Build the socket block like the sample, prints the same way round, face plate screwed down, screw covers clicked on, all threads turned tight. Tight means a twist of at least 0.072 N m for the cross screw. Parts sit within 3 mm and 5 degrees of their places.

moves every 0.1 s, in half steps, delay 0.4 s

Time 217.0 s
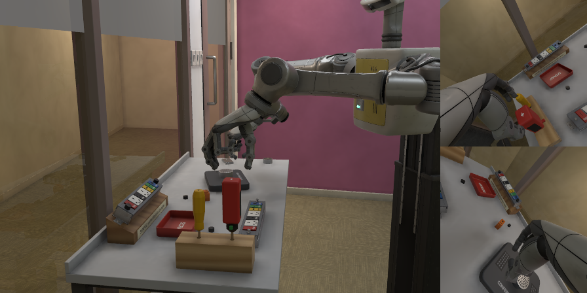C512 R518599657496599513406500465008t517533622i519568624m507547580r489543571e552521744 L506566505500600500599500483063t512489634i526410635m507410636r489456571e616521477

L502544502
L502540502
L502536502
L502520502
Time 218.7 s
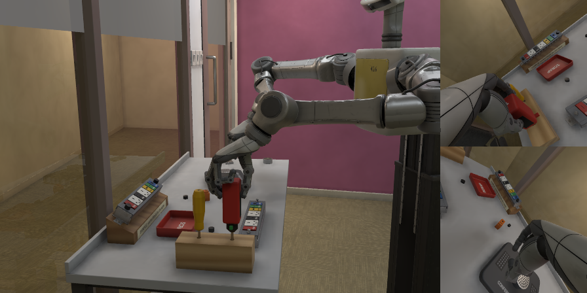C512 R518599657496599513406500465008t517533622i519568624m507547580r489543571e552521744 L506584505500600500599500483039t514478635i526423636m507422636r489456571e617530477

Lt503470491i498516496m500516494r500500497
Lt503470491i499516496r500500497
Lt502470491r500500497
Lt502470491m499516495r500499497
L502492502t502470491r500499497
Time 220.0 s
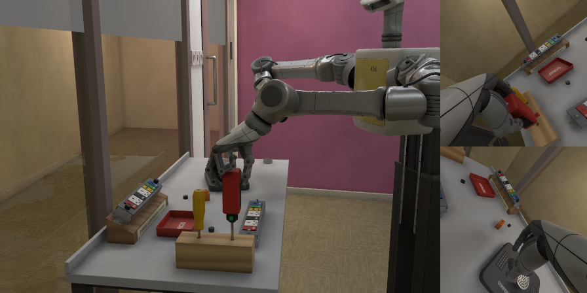C512 R518599657496599513406500465008t517533622i519568624m507547580r489543571e552521744 L506576505500600500599500483036t514476634i526424635m507424636r489455561e617526477

L510482521500536500500t502474493i499513497
L510490521500536500500t502474493m500513496
L510494523500536500500t502474493
L510494523500536500500t502474493
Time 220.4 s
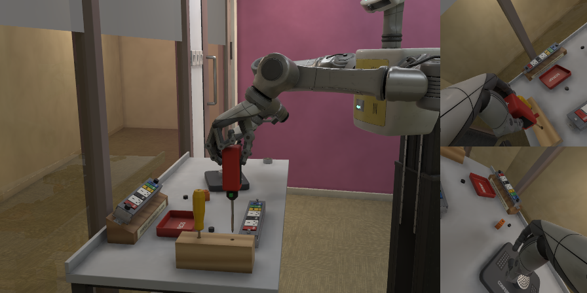C512 R518600657496599513406500465008t517533622i519568624m507547580r489543571e552521744 L506562506500600499597500477036t514476634i525424636m507424636r489453560e616519477

L510496523500536500500t502475493
L510500523500538498500t501475493
L510504523500538498500t501475493
L510508523500536500500t502475493
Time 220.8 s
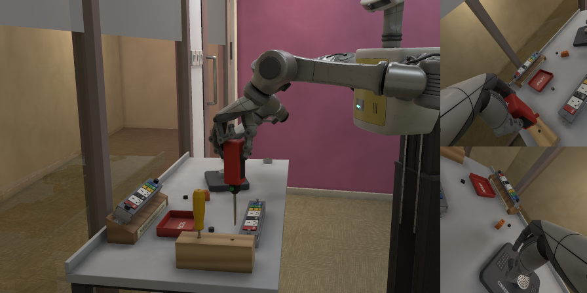C512 R518599657496599513406500465008t517533622i519568624m507547580r489543571e552521744 L508561511499600499586500449036t514476634i526424636m507423636r489453560e615519477

L512514523500536500500t502475493
L512518521500536500500t502475493
L510518521500536498500t502475493
L510520523500536498500t502475493
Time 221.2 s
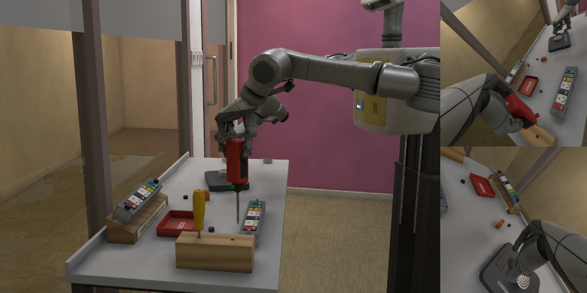C512 R518599657496599513406500465008t517533622i519568624m507547580r489543571e552521744 L510561514500600499571500430036t514476634i526424636m508423636r489453560e612520478

L508516519500530500500t502475493
L508512515500522500500t502475493
L507504509500512500500t502475493
Lt502475493
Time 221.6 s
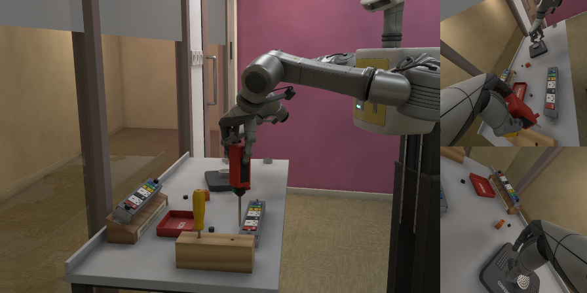C512 R518599657496599513406500465008t517533622i519568624m507547580r489543571e552521744 L512566519500600499550500414036t514476634i526424636m508423636r489453560e607524480

Lt502475493
Lt502475493
Lt502475493
Lt502475493
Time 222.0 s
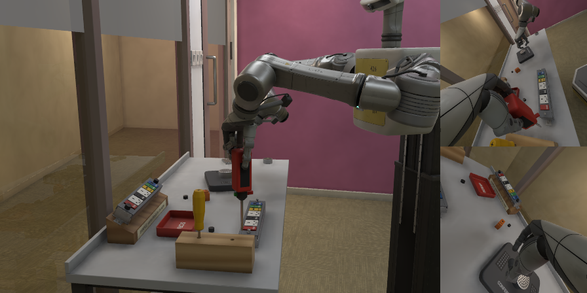C512 R518599657496599513406500465008t517533622i519568624m507547580r489543571e552521744 L513569522500600500535500406036t514476634i526424636m508423636r489453560e604527482

Lt502475493
Lt502475493
Lt502475493
L502496504t502475493
L510498521t502475493e498496500
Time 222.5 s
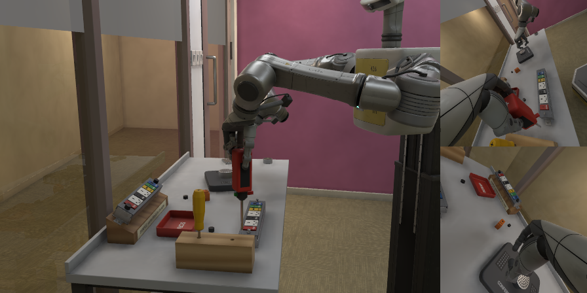C512 R518599657496599513406500465008t517533622i519568624m507547580r489543571e552521744 L513569522500600500535500406036t514476634i526424636m508423636r489453560e604526482

L518500540t502475493
L524502552t502475493
L522504554t502475493
L517508543t502475493
L511510527t502475493
L507506513t502475493
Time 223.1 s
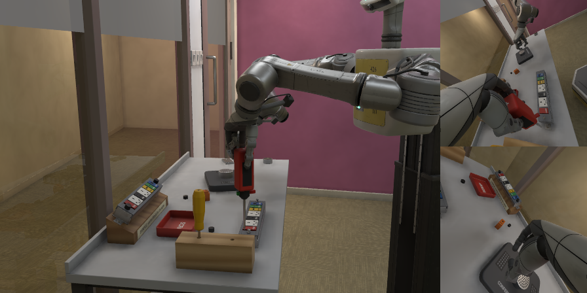C512 R518599657496599513406500465008t517533622i519568624m507547580r489543571e552521744 L515570527500600499535500406036t514476634i526424636m508423636r489453560e605526481

Lt502475493
Lt502475493
Lt502475493
L502496502t502475493
